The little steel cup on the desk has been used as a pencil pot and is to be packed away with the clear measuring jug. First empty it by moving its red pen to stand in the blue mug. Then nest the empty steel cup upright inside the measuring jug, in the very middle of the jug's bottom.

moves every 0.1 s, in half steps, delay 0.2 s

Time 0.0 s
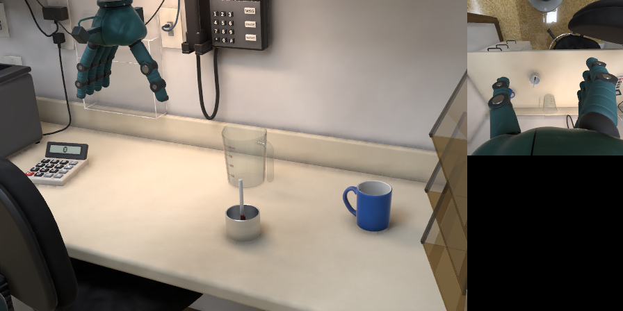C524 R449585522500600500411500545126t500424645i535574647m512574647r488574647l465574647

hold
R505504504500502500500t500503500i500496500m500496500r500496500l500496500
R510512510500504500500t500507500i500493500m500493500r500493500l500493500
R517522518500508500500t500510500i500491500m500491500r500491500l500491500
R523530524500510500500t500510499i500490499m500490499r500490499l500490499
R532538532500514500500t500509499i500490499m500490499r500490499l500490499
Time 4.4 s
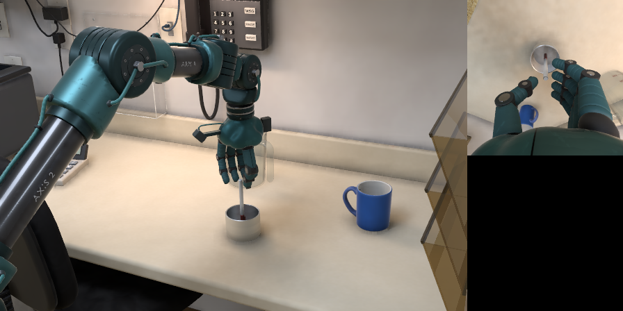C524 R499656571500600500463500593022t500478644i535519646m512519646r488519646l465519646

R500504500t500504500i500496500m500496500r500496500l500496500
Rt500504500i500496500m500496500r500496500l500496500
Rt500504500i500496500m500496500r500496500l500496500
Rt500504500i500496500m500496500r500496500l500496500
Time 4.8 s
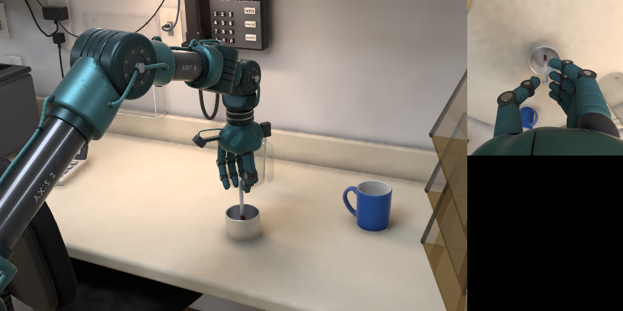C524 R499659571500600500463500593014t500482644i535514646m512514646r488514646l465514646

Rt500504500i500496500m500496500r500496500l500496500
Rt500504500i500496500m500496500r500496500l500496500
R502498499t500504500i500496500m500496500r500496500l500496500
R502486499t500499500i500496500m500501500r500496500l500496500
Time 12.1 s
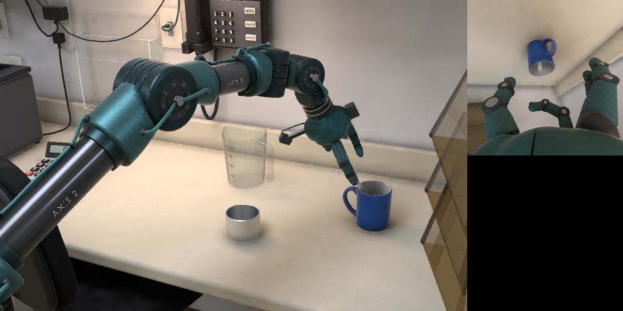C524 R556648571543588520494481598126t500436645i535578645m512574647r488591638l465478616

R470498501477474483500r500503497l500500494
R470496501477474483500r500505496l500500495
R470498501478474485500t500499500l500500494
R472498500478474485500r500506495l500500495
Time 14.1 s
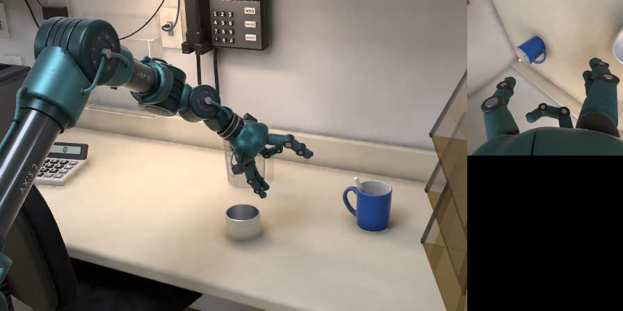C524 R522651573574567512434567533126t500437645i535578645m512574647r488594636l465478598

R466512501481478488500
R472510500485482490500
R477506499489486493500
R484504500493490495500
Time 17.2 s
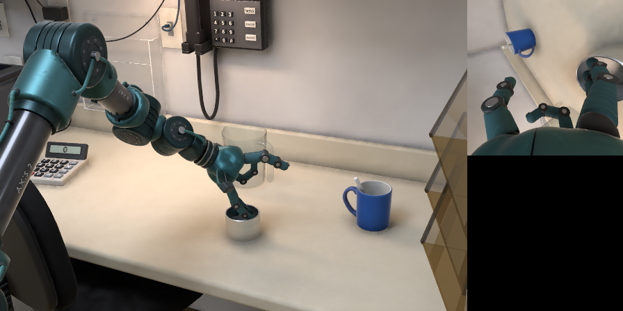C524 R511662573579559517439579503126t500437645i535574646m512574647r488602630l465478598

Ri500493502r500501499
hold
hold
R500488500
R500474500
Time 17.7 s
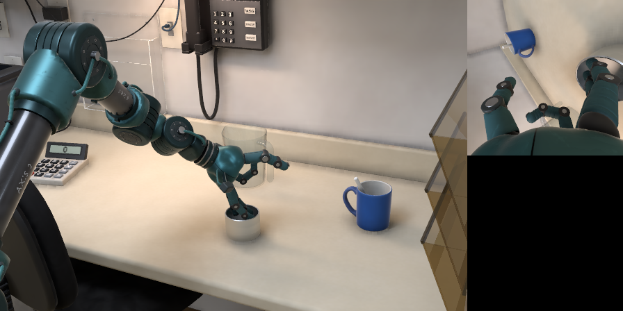C524 R511662573579560517439579503126t500437645i535573646m512574647r488601630l465478598

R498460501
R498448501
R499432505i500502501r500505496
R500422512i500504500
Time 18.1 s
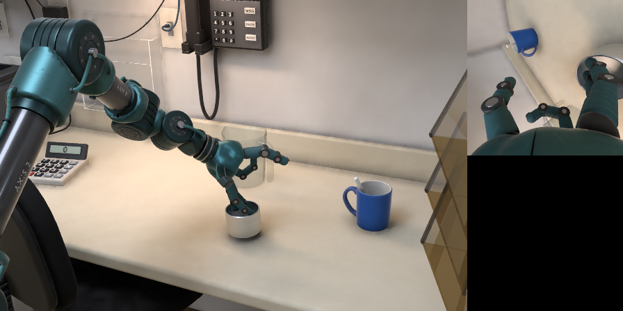C524 R511658573579559517439579503126t500437645i535571646m512574647r488601631l465478598

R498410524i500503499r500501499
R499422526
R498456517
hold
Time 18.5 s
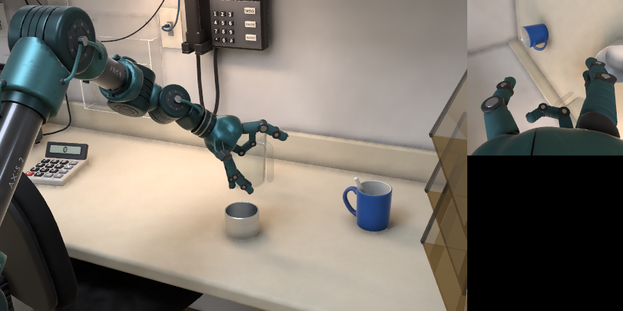C524 R511643575578560517439579503126t500436645i535573647m512574647r488604628l465478598

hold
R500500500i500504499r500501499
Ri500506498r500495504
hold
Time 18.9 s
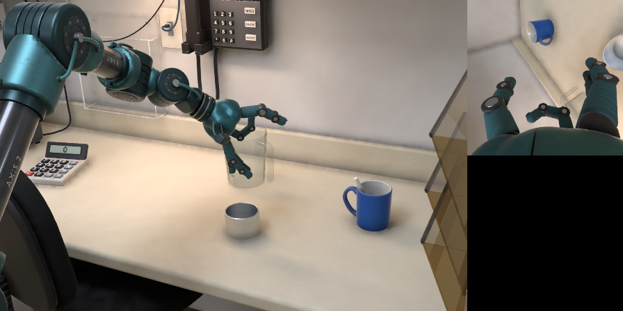C524 R510637577579560517439579503126t500437645i535573647m512574647r488603629l465478598

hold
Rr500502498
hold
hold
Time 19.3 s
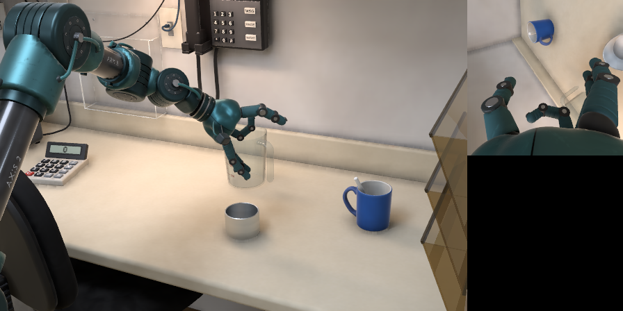C524 R510637577579559517439579503126t500436645i535578645m512574647r488594636l465478598

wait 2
R499510498
R501522497
R500536496
R501546495
R501558493
R501564490501498502500
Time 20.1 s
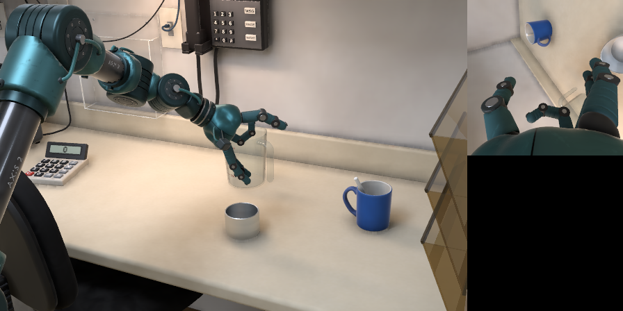C524 R510641577579559517439579503126t500436645i535578645m512574647r488594636l465478598

R501564493
R500558496
R499546498
R499536498
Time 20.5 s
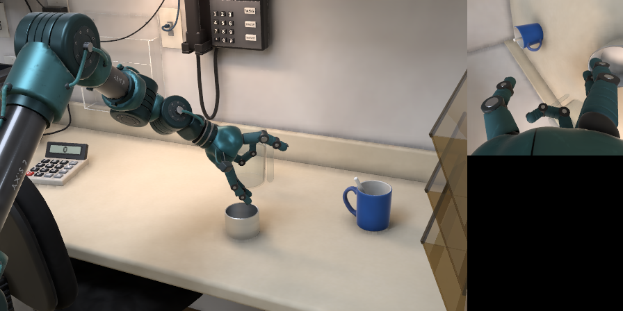C524 R511653575578560518439579503126t500436645i535578645m512574647r488594636l465478598

R500526500
R500518500
R500510500
hold
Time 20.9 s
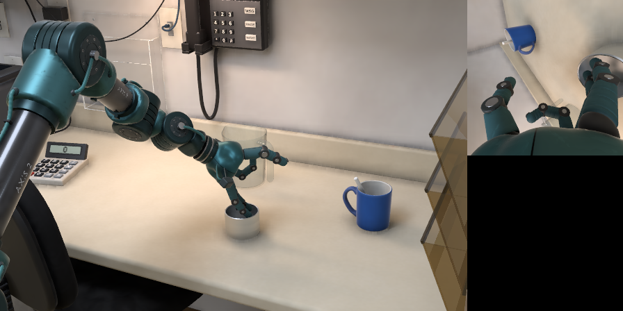C524 R510661575578560518439579503126t500436645i535578645m512574647r488594636l465478598

R500500500
hold
hold
Ri500495501r500506495
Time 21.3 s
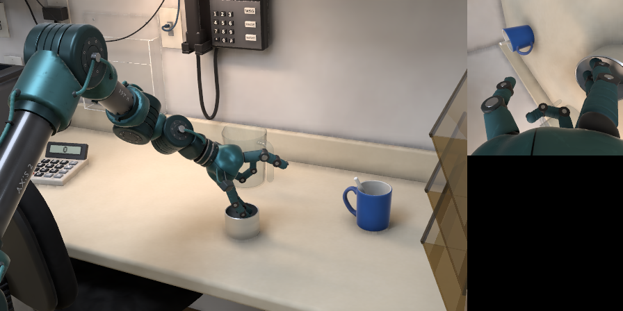C524 R510662575578560518439579503126t500436645i535578645m512574647r488594636l465478598

hold
Ri500495501r500506495
Ri500495501r500506495
Rr500506495
Rr500506495
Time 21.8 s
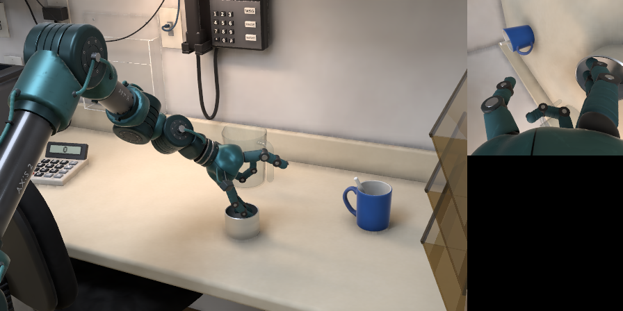C524 R510662575578560518439579503126t500436645i535572646m512574647r488597634l465478598

Ri500498500r500506494
Ri500497501
Ri500496501r500506494
Ri500495501
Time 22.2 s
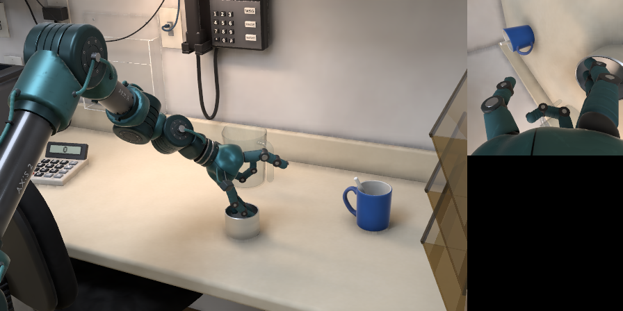C524 R510662575578560518439579503126t500436645i535570646m512574647r488602630l465478598

Ri500494501
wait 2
Ri500493501
Ri500491502
Ri500489502
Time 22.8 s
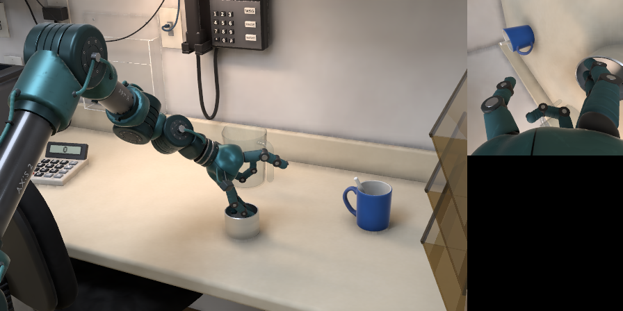C524 R510662575578560518439579503126t500437645i535570646m512574647r488603629l465478598

Ri500486503r500504496
Ri500484503
Ri500484504
hold
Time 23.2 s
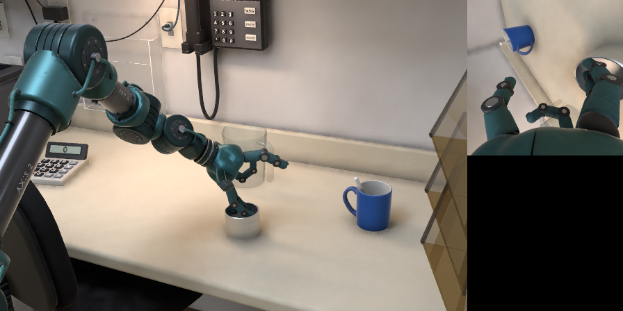C524 R510662575578560518439579503126t500437645i535567646m512574647r488602630l465478598

hold
hold
R500490500
R500476500
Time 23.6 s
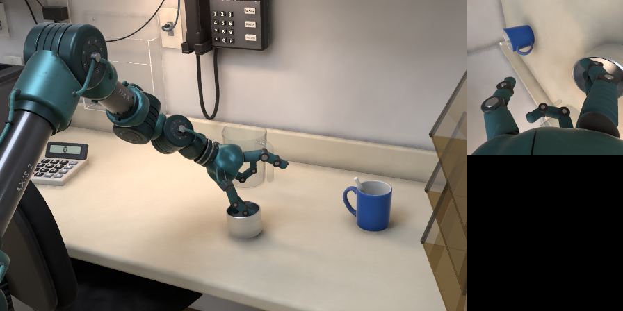C524 R510662575578560518439579503126t500436645i535564647m512574647r488600632l465478598

R500460500
R499450503
R499436505
R499426510
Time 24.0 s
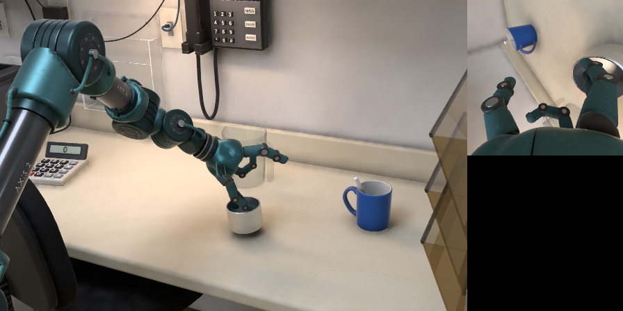C524 R510658575578560518439579503126t500436645i535564647m512574647r488599632l465478598

R498412522
R496408534
R495412549500494500500
R496424558500486500500
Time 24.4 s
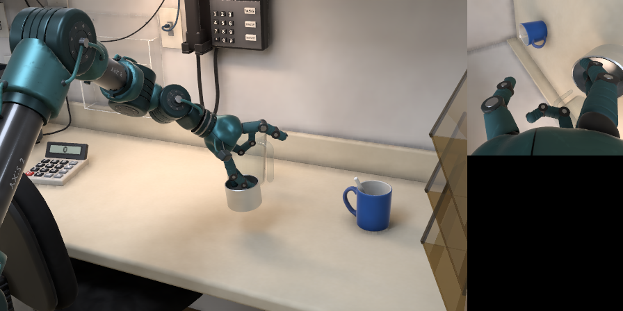C524 R510643577578560518439579503126t500436645i535564647m512574647r488599632l465478598

R496438566500476500500
R497452571500468500500
R496466578500462500500
R494474586500460500500
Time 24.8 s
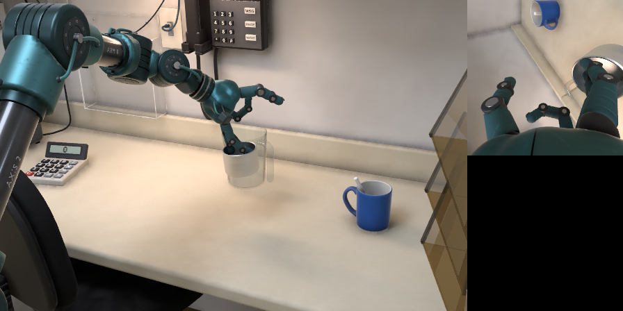C524 R509627589576560525438579497126t500436645i535564647m512574647r488599632l465478598

R493486596500460500500
R493492601500462500500
R494498602501462502500
R493500601501464502500
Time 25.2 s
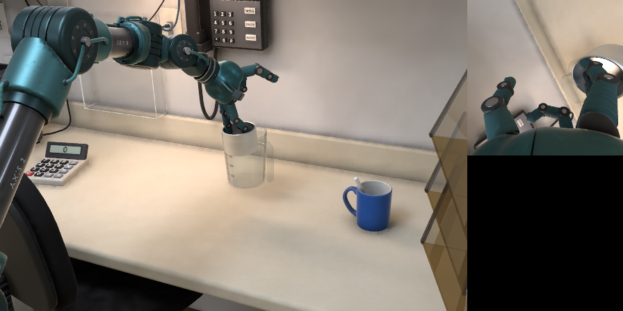C524 R508622606567561543441579480126t500436645i535564647m512574647r488599632l465478598

R496502590501468502500
R494502579500472500500
R497500564502476499500
R497502555503480501500
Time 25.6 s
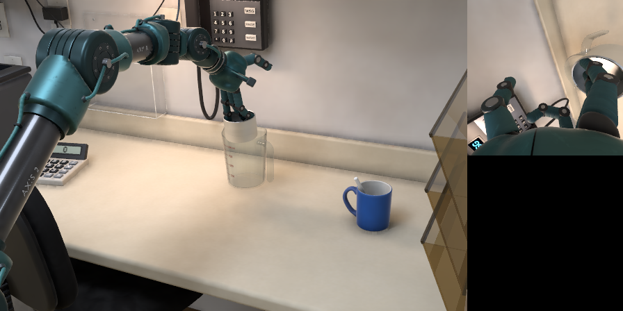C524 R507621627554562558447578466126t500436645i535564647m512574647r488599632l465478598

R499500539503486501500
R499502526500490500500
R499500514
hold
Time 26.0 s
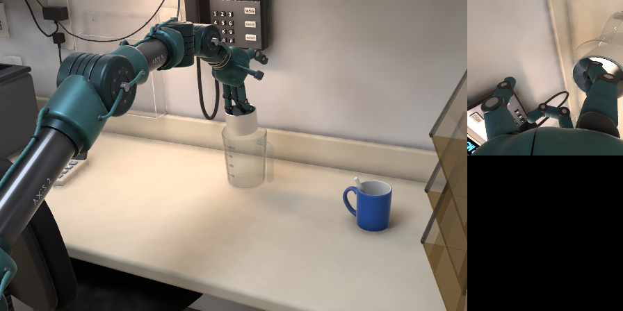C524 R507621638546561565452578460126t500436645i535564647m512574647r488599632l465478598

hold
hold
hold
R501500511503498498500
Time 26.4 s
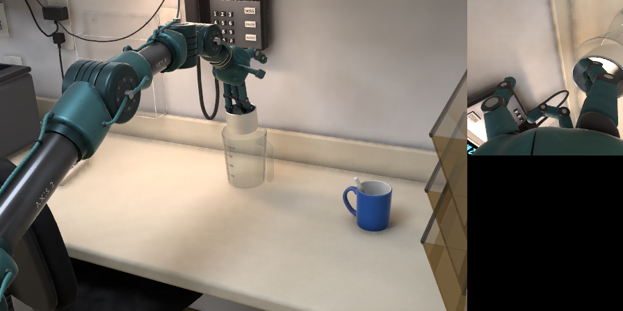C524 R506621640544561566453578459126t500436645i535564647m512574647r488599632l465478598

R501502522509496495500
R501514534512496493500
R500524537512496493500
R501548530505498497500
R504566519498500501500
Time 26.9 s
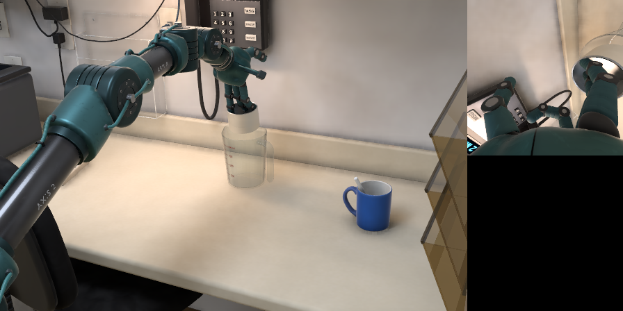C524 R507622644545557569456581462126t500436645i535564647m512574647r488599632l465478598

R501580511493500504500
R502584508492500502500
R503582505494500501500
R502582503495500503500
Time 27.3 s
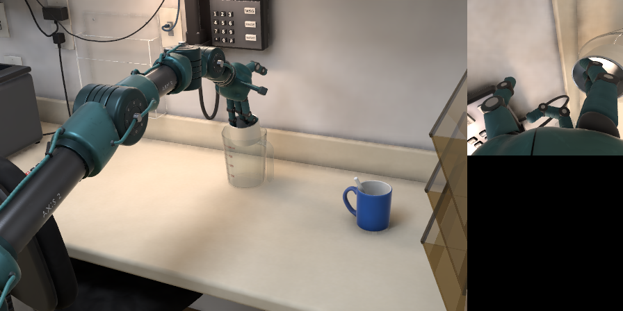C524 R507635649544557570457581461126t500436645i535564647m512574647r488599632l465478598

R502568503495500503500
R500558504
R499546503497500502500
R500532500
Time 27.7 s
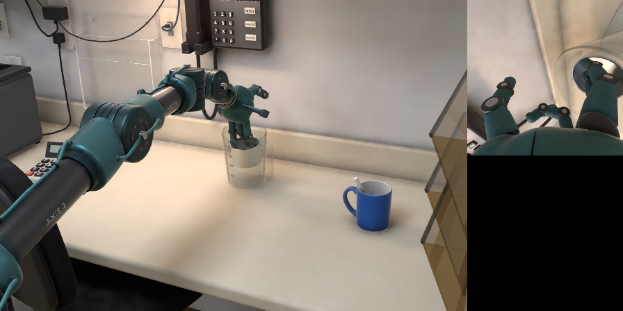C524 R508650650543560567455579458126t500436645i535564647m512574647r488599632l465478598

R500522500
R500516500
hold
hold
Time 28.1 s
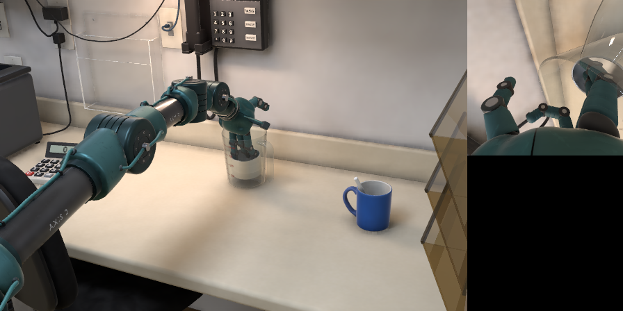C524 R508658650543561567455578457126t500436645i535564647m512574647r488599632l465478598

hold
hold
R501502497498500501500
R501502495497500502500
R501502495
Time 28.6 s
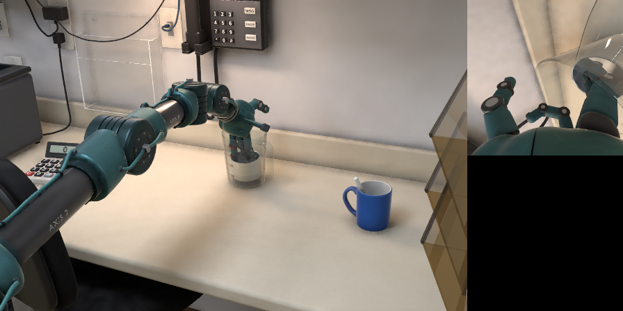C524 R508659650543561566455578457126t500436645i535564647m512574647r488599632l465478598

hold
hold
hold
Ri500505500r500506494
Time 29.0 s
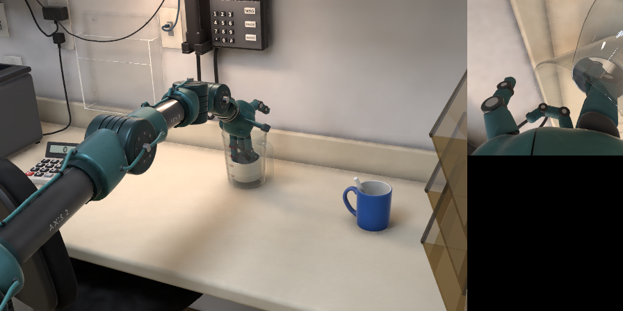C524 R508659649542563566454577456126t500436645i535564647m512574647r488599632l465478598

Ri500504501
hold
Ri500502501r500506494
Ri500501500
Ri500500499r500505495
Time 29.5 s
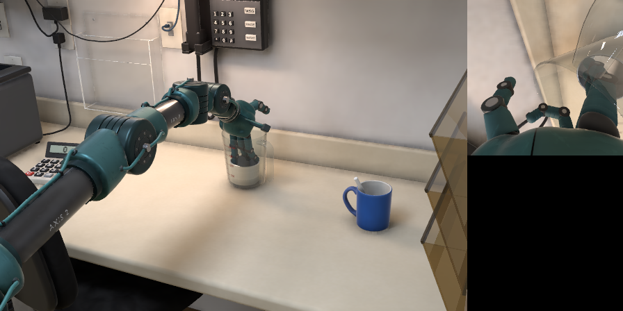C524 R508659649542563566454577456126t500436645i535568648m512574647r488601630l465478598

Ri500501498r500505495
Ri500504497
Ri500503497
Ri500501498r500502498
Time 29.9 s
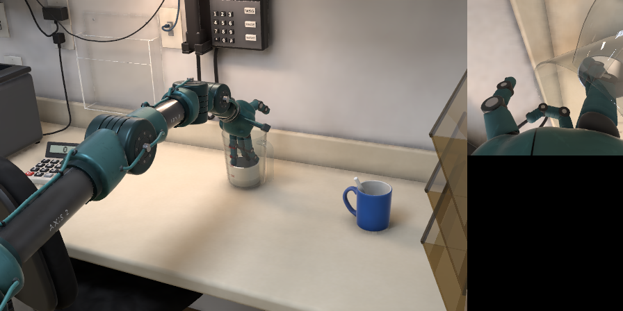C524 R508659649542563566454577456126t500437645i535569647m512574647r488604628l465478598

Ri500498500r500501499
Ri500496502
Ri500493504
R501500502i500493504
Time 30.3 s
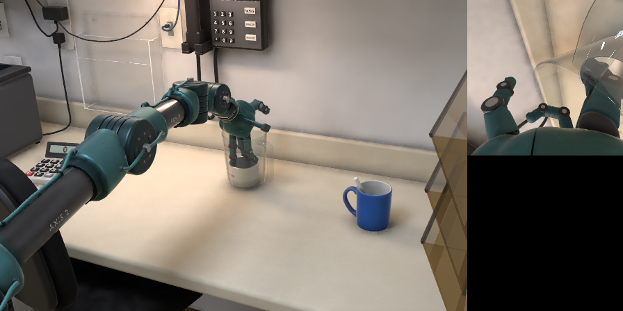C524 R508659649542563566454577456126t500437645i535571645m512574647r488606626l465478598

hold
R504500502
R504500502503500501500i500501500r500499501
R504500502504500500500i500501499r500502498
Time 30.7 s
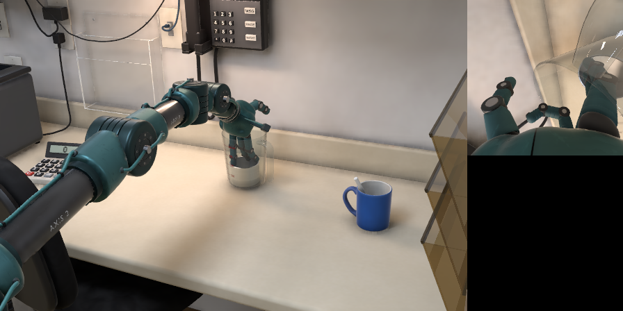C524 R508659649542563565454577456126t500437645i535568648m512574647r488605627l465478598

R504500502503500498500i500502498
R504500502i500503497
hold
Ri500501499
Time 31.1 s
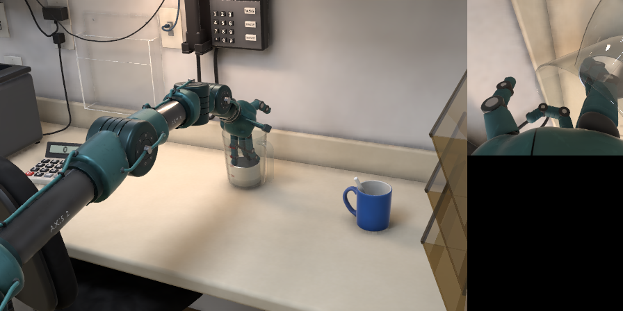C524 R509659650542562566454578457126t500436645i535569647m512574647r488605627l465478598

Ri500500501r500501499
Ri500497503r500499501
Ri500493504
Ri500493504r500501499
R500500500i500493504r500501499
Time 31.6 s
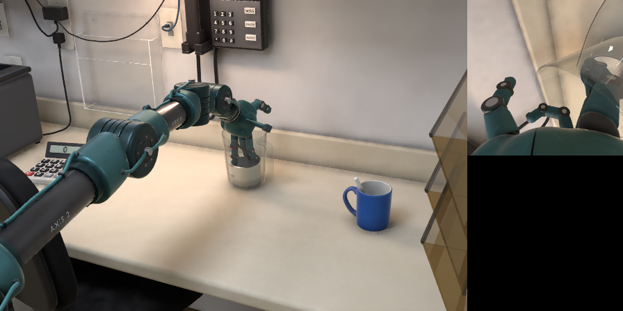C524 R509659650542561567454578457126t500437645i535570646m512574647r488606626l465478598

Ri500495502r500494505
Ri500497500r500493506
Ri500506496
Ri500504497
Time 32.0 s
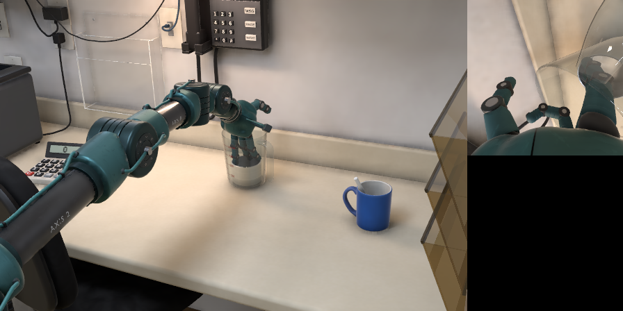C524 R509659650542561566454578457126t500437645i535566650m512574647r488602629l465478598

Ri500503498
hold
Ri500501500
hold
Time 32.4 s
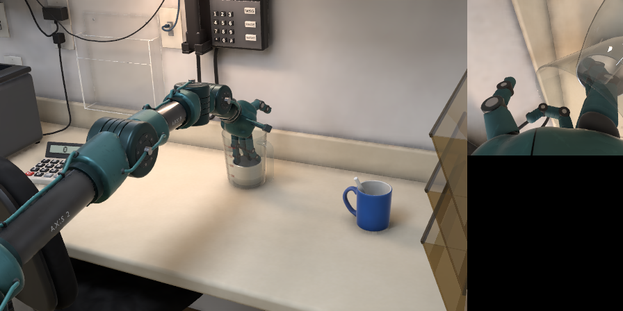C524 R509659650542561567454578457126t500436645i535569647m512574647r488597634l465478598

hold
Ri500496500r500505496
Rr500506495
Ri500496500r500505495
Ri500497500
Rr500503498
Rr500505496
Rr500503497
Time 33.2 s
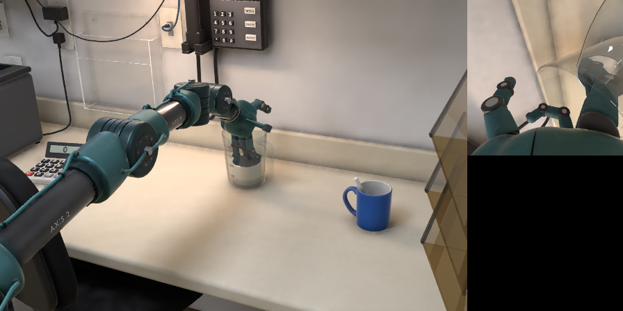C524 R509659650542561567454578457126t500436645i535564647m512574647r488601631l465478598

hold
hold
R500500500500498500500r500502498
R497500499498496501500r500503497
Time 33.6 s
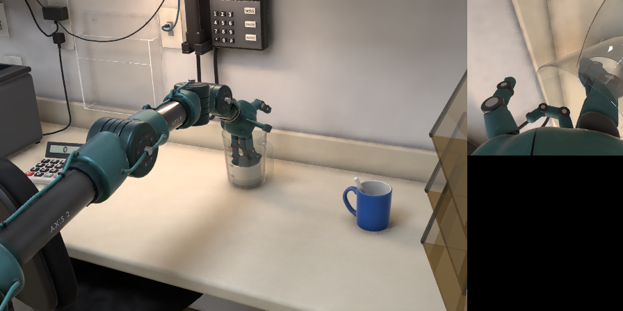C524 R509659650542561567454578457126t500436645i535563647m512574647r488603629l465478598

R496500500498492501500
R494500501498490501500
R497500499498490501500
R496500500498492501500
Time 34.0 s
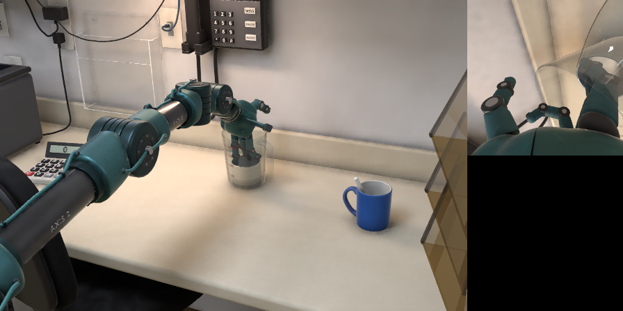C524 R508659650540562567455578455126t500436645i535563647m512574647r488602630l465478598

R496502500498494501500
R497502502498494501500
R500500500
hold
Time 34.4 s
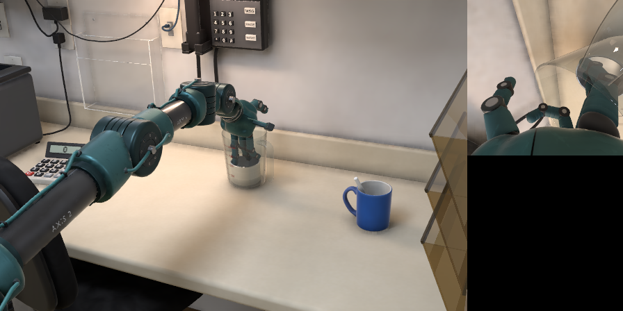C524 R507659650536563569458577452126t500436645i535563647m512574647r488602630l465478598

hold
hold
hold
R503494501500504500500
R504490500501506497500
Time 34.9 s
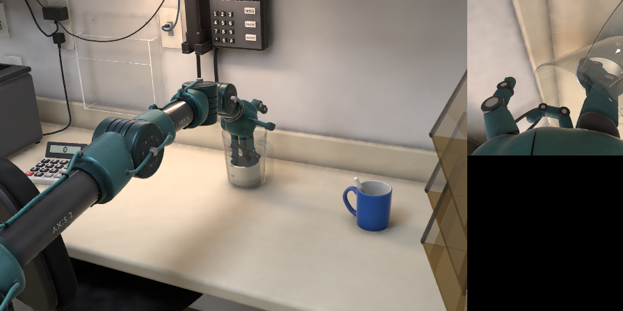C524 R507659650535563569458576451126t500436645i535563647m512574647r488602630l465478598

R505490501502512496500
R507492501504516495500
R505496501505518493500
R508494502505518493500
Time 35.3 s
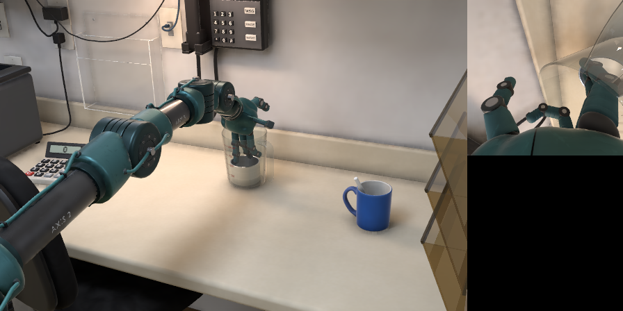C524 R508658650540562568456578454126t500436645i535563647m512574647r488602629l465478598

R505496501503516494500
R505498501502514496500
hold
hold
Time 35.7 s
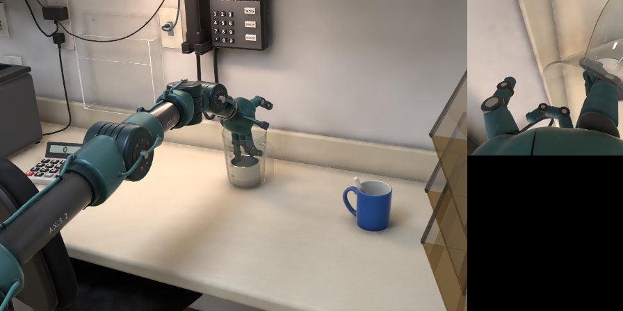C524 R510657650550558564455581462126t500436645i535563647m512574647r488602629l465478598

hold
hold
hold
R500500500i500507500
Ri500515496
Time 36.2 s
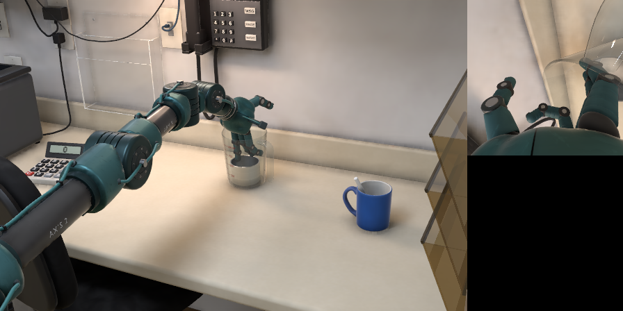C524 R510657650552558563455581463126t500436645i535563647m512574647r488603629l465478598

Ri500518493
Ri500518492
Ri500516492
Ri500513493
Ri500512493
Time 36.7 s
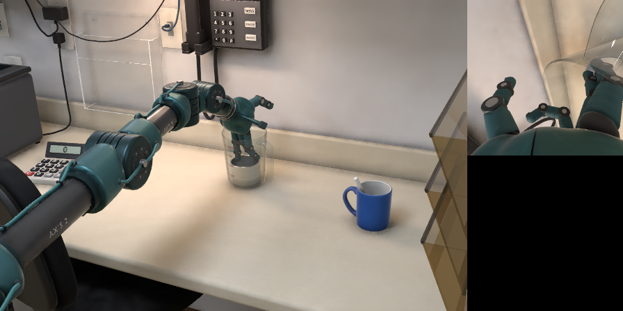C524 R510657650552558563455581463126t500437645i535581641m512574647r488603629l465478598

Ri500508495
Ri500506496
Ri500506496
hold
